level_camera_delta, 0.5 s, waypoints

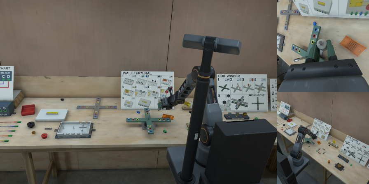R 195 858 1491, -56 65 51, 81 33 48, 24. Base. Camera 978, 2 45 89, 100 -4 0

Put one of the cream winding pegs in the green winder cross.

R460500484540458483490
